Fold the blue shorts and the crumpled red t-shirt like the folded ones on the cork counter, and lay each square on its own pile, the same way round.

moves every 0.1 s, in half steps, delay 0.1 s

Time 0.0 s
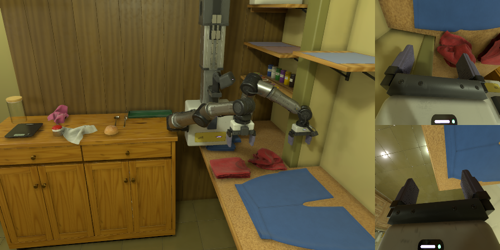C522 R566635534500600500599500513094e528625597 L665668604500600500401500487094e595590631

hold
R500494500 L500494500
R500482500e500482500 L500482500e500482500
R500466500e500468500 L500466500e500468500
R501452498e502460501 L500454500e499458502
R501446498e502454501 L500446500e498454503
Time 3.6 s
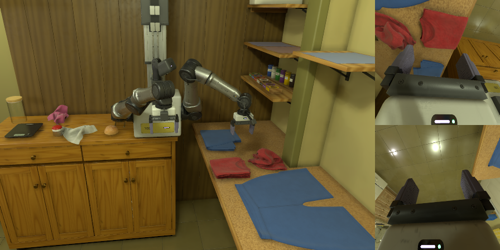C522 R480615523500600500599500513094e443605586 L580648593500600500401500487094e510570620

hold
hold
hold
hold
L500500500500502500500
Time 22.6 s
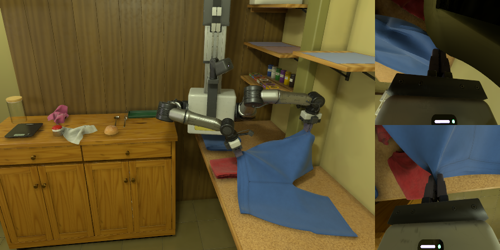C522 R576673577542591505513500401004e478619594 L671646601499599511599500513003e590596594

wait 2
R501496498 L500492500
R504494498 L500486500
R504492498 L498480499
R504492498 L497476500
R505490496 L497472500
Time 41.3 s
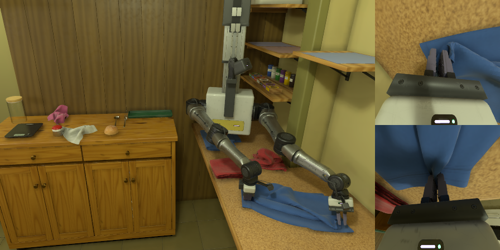C522 R581711535502599515485515402011e548655602 L678709490509591460414527542012e635657580

hold
Re496498502
R498500499e496500502
Re498500503
hold
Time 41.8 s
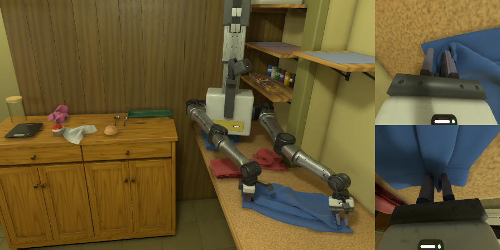C522 R581711535502599515485515402019e548656603 L678709490509591459413527542021e635657580

L500500500
hold
hold
hold
R501502496494500501503 L503492500500500500503
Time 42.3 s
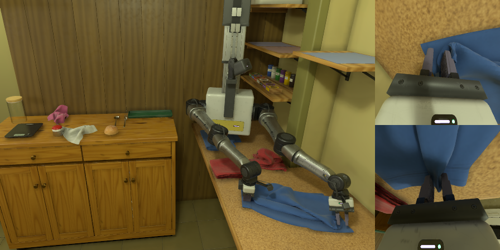C522 R581711535502599515485515402019e549656603 L678709490509591459413527542021e635657580

R500504493492500501507 L506484499500500500504
R497504490490500500500 L507478500
R499504492490500500510 L507478500500500500506
R497502490489500502500 L507478500
R498502489489500502500 L504478501
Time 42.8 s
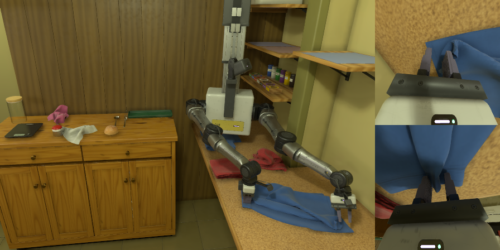C522 R580712533501600507485507401029e541655600 L680704490509591459413527542027e636655580

R498502486489500502500 L500478503504504498500
R497500483489500502500 L497478505507510497503
R497498480489500502500 L495480511507512497500
R498500479487500501500 L491480516508512499500
R496500478486500502500 L486480519510512497500
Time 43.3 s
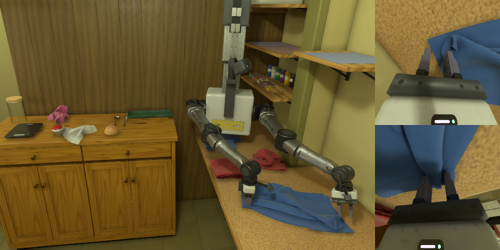C522 R580712528500600496485496401029e539654600 L679698491507592462417527549030e635651579

R495498477488500503500 L484480523510512497503
R496498478488500503500 L481482526508512499500
R498500479487500501500 L482482529508512499500
R496498478487500501500 L481480530508512499500
R494498474486500502500 L479480529508512496503
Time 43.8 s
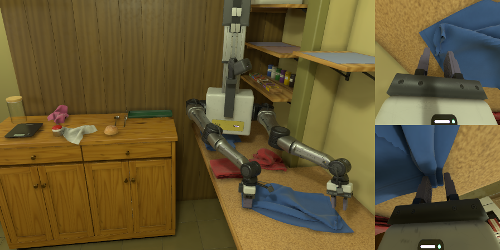C522 R579712522498599484485484402029e540654600 L675693498505595469424524560033e626647579

R497498473486500502500 L480482528508512496500
R498498476486500502500 L481484530508510499500
R497496480485500504500 L482486529508510499500
R496494485486500502500 L481486526510512497503
R497484490490500500500 L484488523510512497500
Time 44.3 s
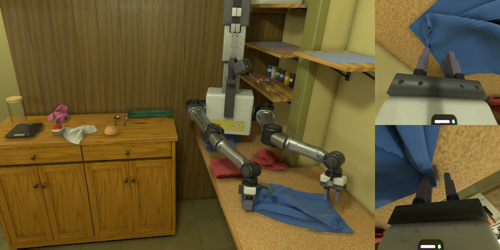C522 R578711516495596472486471405029e542654601 L669688506505597475431521570039e616644581

R499474494493500500500 L488490521508512499500
R501468498494500501500 L491492516508512499500
R502470501496500502500 L493492513508510499500
R500480500 L495496506506506499500
hold
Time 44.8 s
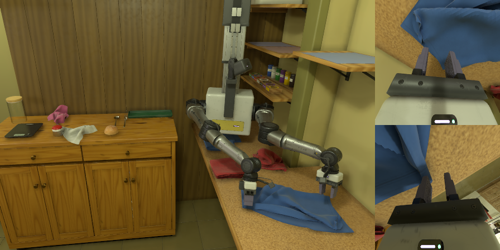C522 R578704515495594466486466407029e537648599 L666686511504598482439516578039e612642582

hold
hold
R500500500 B501499500
B502495500
B504485500
B507474500
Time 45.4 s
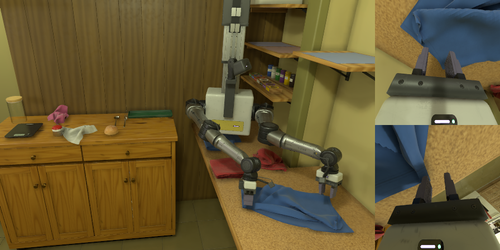C522 R577703515495594466486466407029e536648599 L665686510504598483440516578039e611642581

B510464500
B513455500
B515448500
B517443500
B518439501
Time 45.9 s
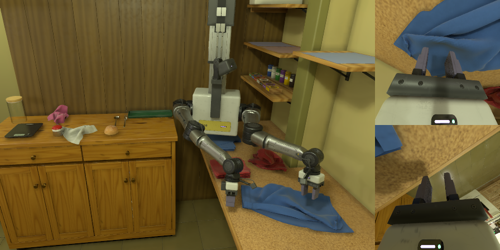C522 R553703512495594466486466407029e515648596 L641686507504598483440516578039e590642579

B518436501
B518436500
B518438500
B517442500
B515447500
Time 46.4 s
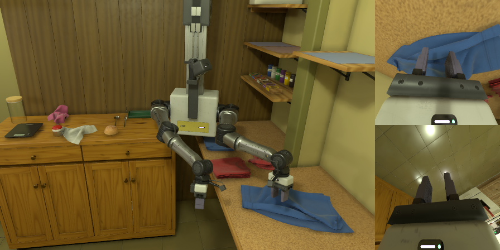C522 R517704507495594466486466407029e479648591 L606686503504598483439516578039e555642574

B513454500
B511462500
B508472500
B505482500
B502492500
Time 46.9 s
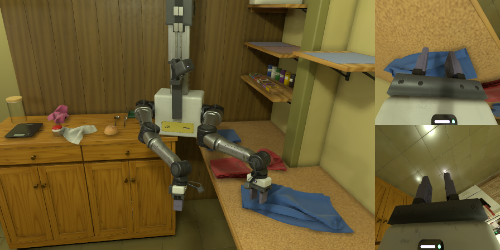C522 R495703504494594466486466407029e455648588 L583686500504598483439516578039e531642571

hold
hold
hold
hold
hold
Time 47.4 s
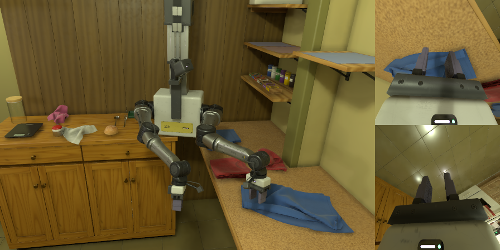C522 R495703505495594466486466407029e453648588 L583686500504598483439516578039e529642571

hold
hold
R479498502504510498500
R455496505508520496500
R435494505509526494500
R427494506509526494500
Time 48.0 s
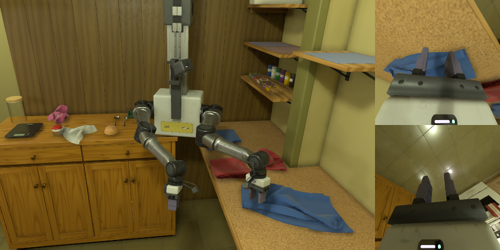C522 R488703505493595470477469408029e450647587 L583686500504598483439516578039e529642571

R418494508509524494500
R413492509509524494497
R405492508509526494500
R403492509509526494500
R403492509509524494500
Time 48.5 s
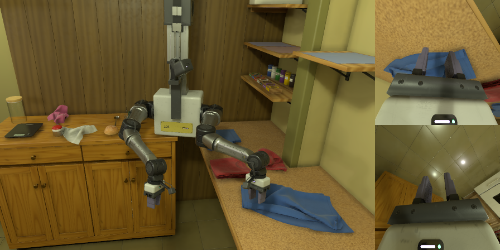C522 R465701507493598480453479414029e430643586 L583686500504598483439516578039e529642571

R403490509509524494500
R404490510509524494500
R407492510509524494500
R414492507509526494500
R419492506509526494500
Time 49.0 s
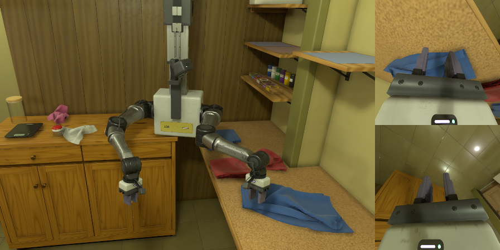C522 R439699509495599489434489426026e411641589 L583686500504598483439516578039e529642571

R428494507509524494497
R437496506509524494500
R452496505509524494500
R463496503509524494500
R480498503
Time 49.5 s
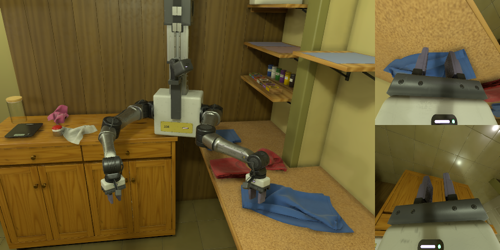C522 R422697511499600499418499443023e404642591 L583686500504598483439516578039e529642571

R494500501501504498500
hold
hold
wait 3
L504500501501500498500
L510500503501500496500
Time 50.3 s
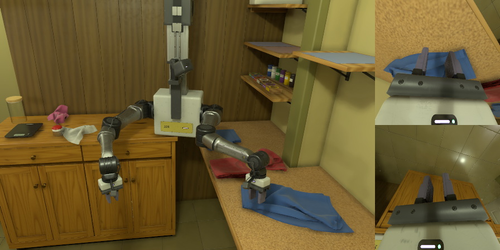C522 R420697511501600500416500446023e404642591 L583686500504598483439516578039e529642571

L519500504500498493500
L528498505501498488500
L536498508503498485500
L542496510503496482500e507520497
L547494509504496478500e507526497
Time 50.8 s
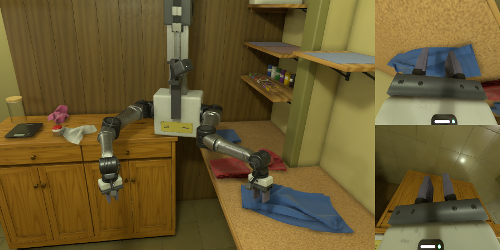C522 R420697511500600500416500446023e404642591 L589686501513598484440520577039e530644570

L553490511504496474500e508526499
L557486514504498471500e506526499
L560482516505498469500e507530500
L563476518507496466500e513532499
L564470517508496461500e516534499
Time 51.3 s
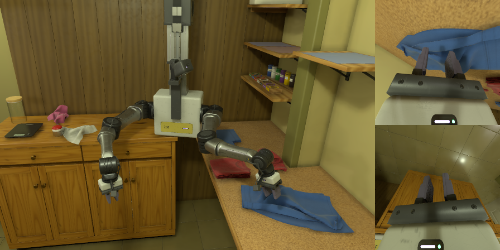C522 R420697511500600500416500446023e404643591 L603683505536592489444531577039e532651570

L563466516508498459500e512536501
L560458516509500457500e515542503
L554452517511500454500e515544503
L548444515512502449500e515546503
L537436510511504447500e513548507
